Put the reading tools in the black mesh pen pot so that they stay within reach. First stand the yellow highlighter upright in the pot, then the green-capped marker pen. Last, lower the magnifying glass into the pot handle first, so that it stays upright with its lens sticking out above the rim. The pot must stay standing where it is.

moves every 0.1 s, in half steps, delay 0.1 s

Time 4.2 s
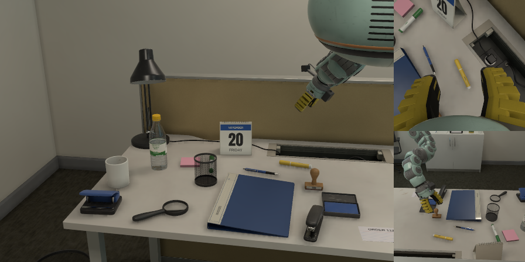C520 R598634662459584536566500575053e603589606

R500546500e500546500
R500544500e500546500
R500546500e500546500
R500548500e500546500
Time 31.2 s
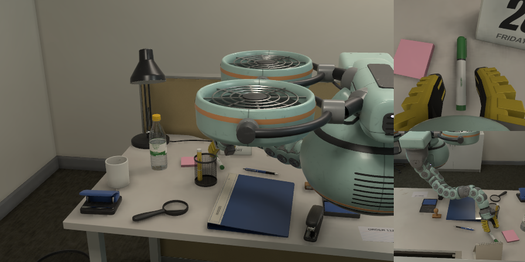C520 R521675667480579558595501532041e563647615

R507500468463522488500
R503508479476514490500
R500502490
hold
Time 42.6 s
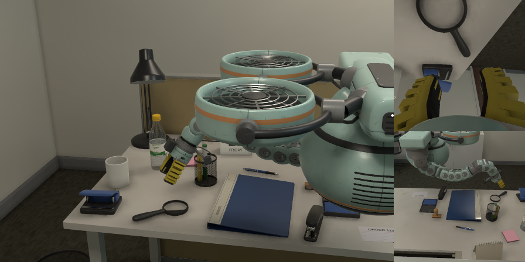C520 R476660583445582487524500403050e543632585

hold
R500510500e500512502
R500528500e500528502
R500544500e500542502
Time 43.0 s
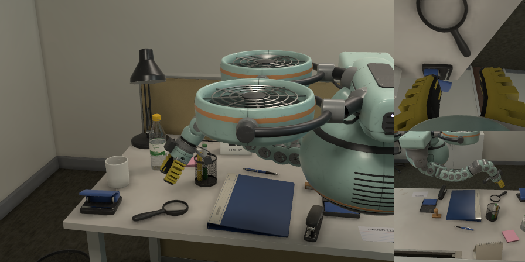C520 R476661583444582487524500403050e543635585

R500550500e502546502
R500542502e502542502
R500538502e500538500
R500536500e502536498
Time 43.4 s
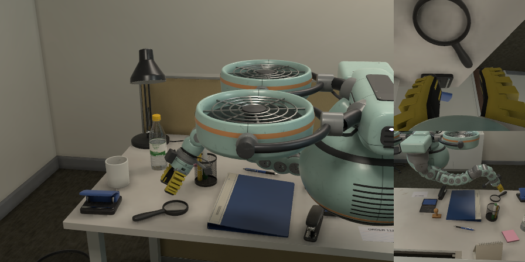C520 R476671583444582486524500403050e543644585

R500526500e498530498
R500510498
hold
hold
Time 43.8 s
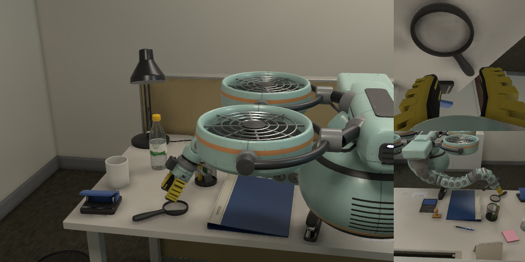C520 R476675583444582486524500403050e543647585

hold
hold
R472514493500502500500
R447528487500504500500
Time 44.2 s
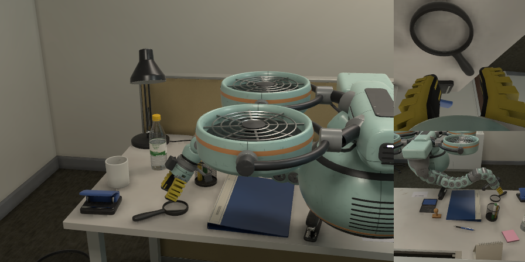C520 R474676583444582487523500403050e541647583

R442534480500504500500e458476471
R457538487500504502500
R479542495
R494542499
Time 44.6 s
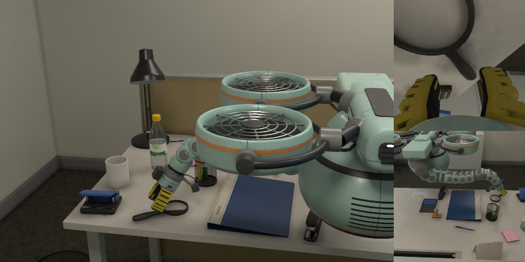C520 R465684580444582487521499402050e535642579

R500538502
R502532502
hold
R500504500
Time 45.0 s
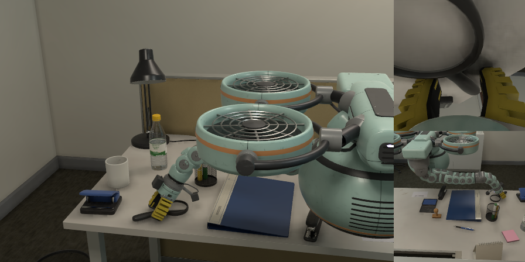C520 R465690580444582488521500402050e535646579

hold
hold
R500504500500500498490
R500502500500500498490
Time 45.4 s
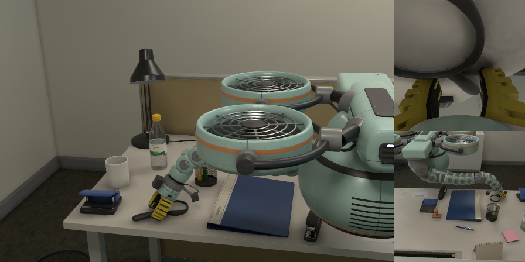C520 R465690580444582488521500402050e535646579

R500502500500500500490
hold
hold
R500502498500500500460
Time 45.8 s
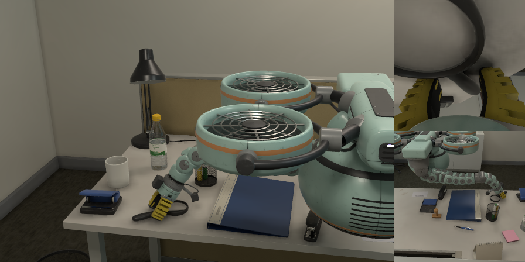C520 R465689580444582488521500402045e535646579

R498502500500500500463
hold
hold
hold
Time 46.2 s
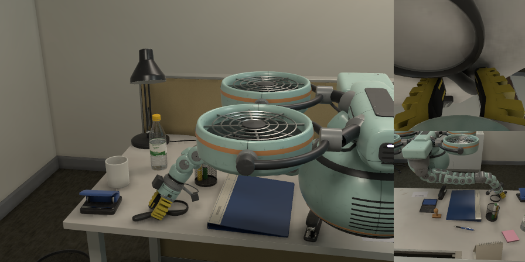C520 R465689580444582488521500402033e535646579

hold
hold
hold
hold
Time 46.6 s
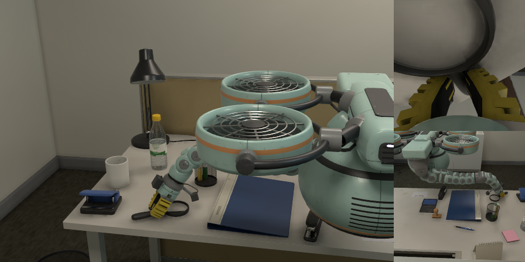C520 R465689580443582488521500402015e535646579

hold
R500498500e500498502
R502488500e498488502
R500474500e500472502
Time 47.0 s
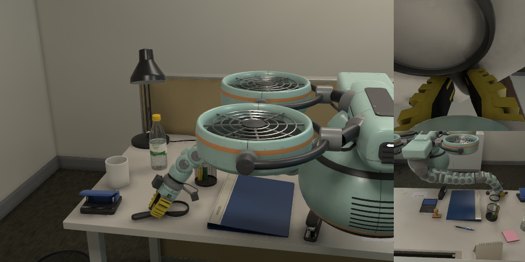C520 R465689580444582488521500402015e535645579

R498460498e498460500
R498450500e498452500
R500440500e500446500
R500438502e500444500
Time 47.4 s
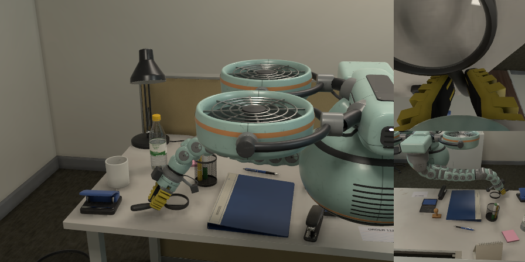C520 R465677580443582488521500402015e535636580

R500444500e498446500
R500448498e498448500
R500450498e500450500
R500452500e500452500
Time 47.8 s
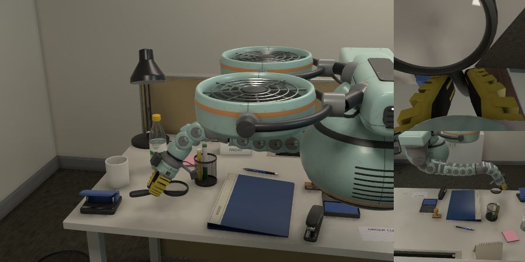C520 R465666580444582488521500402015e535625579

R500454500e500452500
R500452500e500450500
R500452500e500450500
R500450500e500450500
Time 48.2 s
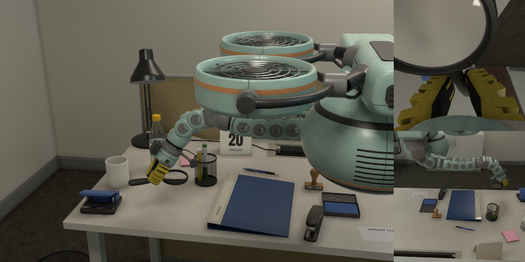C520 R465658580443582488521500402015e535615579

R500452500500500498500e498450502
R500454500e498452500
R500462500e500462500
R500466500e500466500
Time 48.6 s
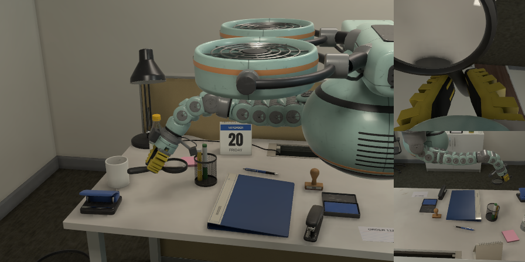C520 R465648580444582488521500402015e535606580

R502468500e502468500
R500464502e502464500
R500466500e500466500
R500472498e500468500
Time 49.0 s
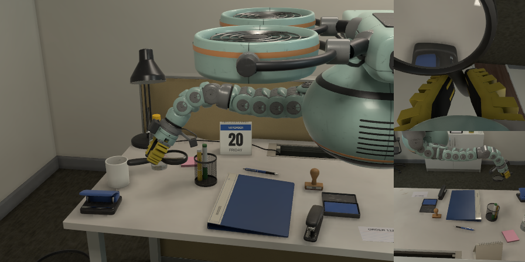C520 R465642580444582488521500402015e535599580

R500484500e500476500
Re500486500
hold
hold
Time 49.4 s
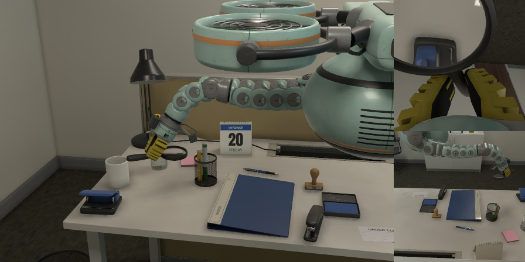C520 R465640580444582488521500402015e535596580

hold
R497466509511492502500
R497438521521482505500
R496432533534472508500
R497448539544466507500
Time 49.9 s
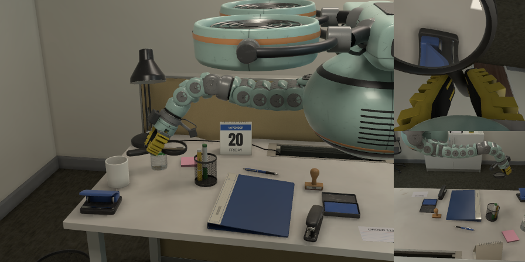C520 R465632582443582492528510405015e535593581

R503464542548462506500
R505468544550462506500
R513478551549462502500
R515480552549464502500
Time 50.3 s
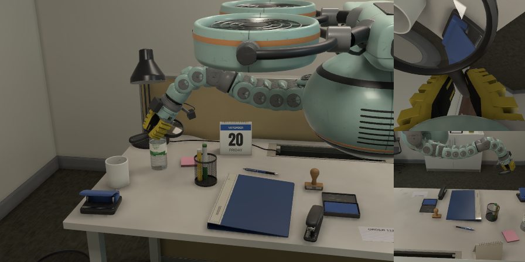C520 R466624591440580504551542425015e536594583

R519486554551464499500
R525490552550464497500
R531494553550464496500
R536500557552466493500
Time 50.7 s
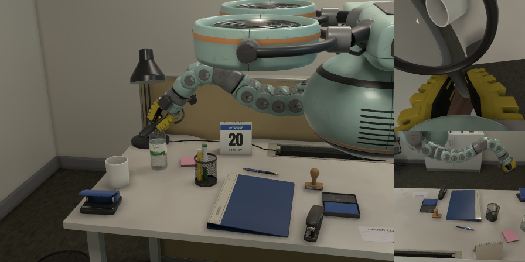C520 R471622602438577517567562459015e540599586

R542502554551466491500
R546508555551466487500
R550512554551466487500
R553516552550468485500
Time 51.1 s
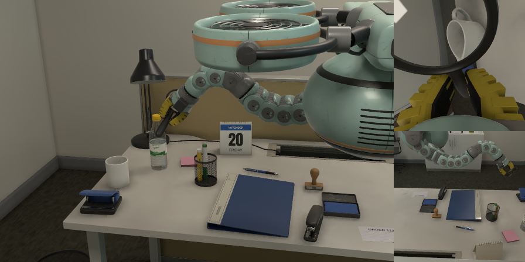C520 R480622613438573529576565500015e548607591

R557518547552468483500e554538533
R558522545552470481500
R560524541552470481500
R559524539549470479500
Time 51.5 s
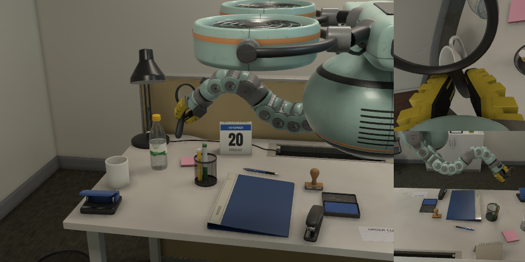C520 R492626623439567542579548539015e560615598

R557528535549472475500
R554528531549474475500
R553534525547476476500
R548536522539480479500
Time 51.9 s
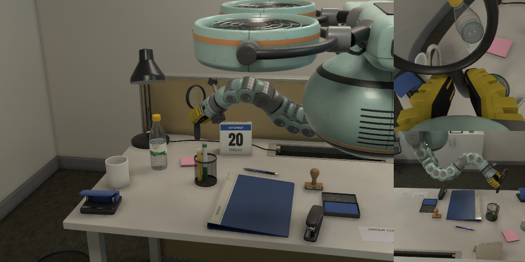C520 R504631629440560553574516566015e572621603

R531526515524488486500
R511510506
hold
hold
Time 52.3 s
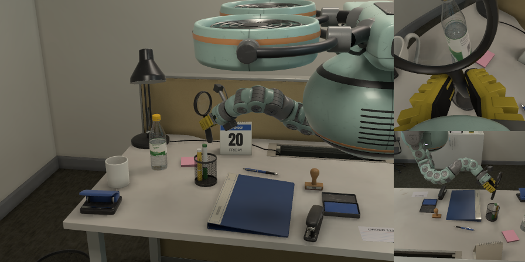C520 R509636631441557557569500572015e577623605

R502520500499504506500
R504542499498508513500
R506562497497510519500
R503566495498512523500
